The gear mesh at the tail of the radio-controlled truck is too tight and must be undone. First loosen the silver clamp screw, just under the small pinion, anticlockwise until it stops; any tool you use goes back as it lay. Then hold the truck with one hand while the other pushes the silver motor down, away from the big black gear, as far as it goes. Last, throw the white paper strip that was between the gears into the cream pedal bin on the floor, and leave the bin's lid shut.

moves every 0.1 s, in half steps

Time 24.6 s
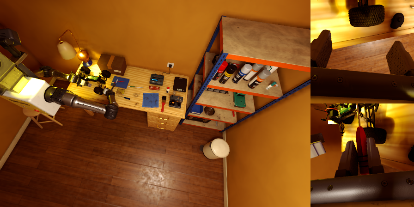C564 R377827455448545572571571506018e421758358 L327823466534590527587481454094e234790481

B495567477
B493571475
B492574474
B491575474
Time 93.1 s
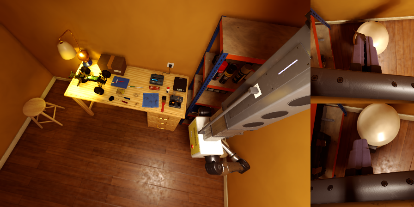C564 R703888334569572510514500401000e713839262 L744868362558575469458495409002e655885389

R500534500e503538501 L500534500e506542500
R500528500e503534501 L500526500e509538501
R500520500e502524499 L500520500e506526500
R500512500e500514500 L500514500e500514500
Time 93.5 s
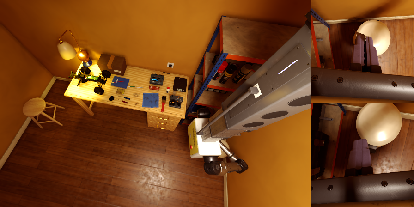C564 R703894334569571510514500401000e714846262 L744874362558575469458495409002e657893389

R500506500
hold
hold
hold
R500504500 L500504500
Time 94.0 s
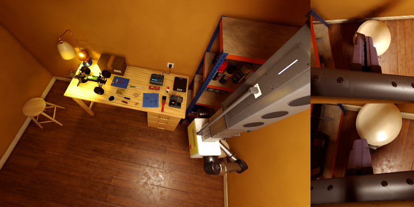C564 R703895334569571510514500401000e713847262 L744875362558575469458495409002e656893389

R500510500e500510500 L500510500e500510500
R500520500e500520500 L500518500e502520499
R500530500e500530500 L500530500e502530499
R500536500e500536500 L500538500e500538500
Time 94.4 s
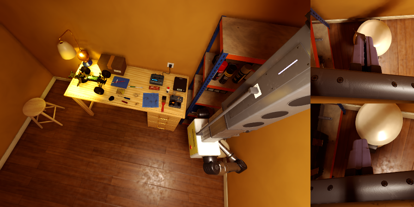C564 R703898334569572510514500401000e713850262 L744878362558575469458495409002e656897389

R500546500e500544500 L500548500e496544501
R498556501e498550501 L500554500e494546500
R498554501e498550501 L500554500e494546500
R500548500e500546500 L500548500e498546501
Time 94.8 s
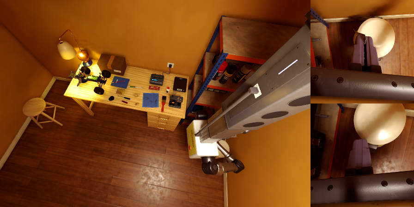C564 R702909334569572510514500401000e713860262 L744889362558575469458495409002e655906389

R502544499e500546500 L500546500e498544501
R502542499e500544500 L500542500e500544500
R500544500e500544500 L500544500e500544500
R498542501e500542500 L500540500e502544499
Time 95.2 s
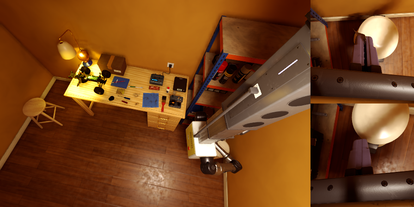C564 R703918334569571510514500401000e713869262 L744898362558575469458495409002e655915389

R500544500e500544500 L500544500e500542500
R500542500e500544500 L500542500e500544500
R500544500e500544500 L500544500e500544500
R500542500e500542500 L500542500e502544499
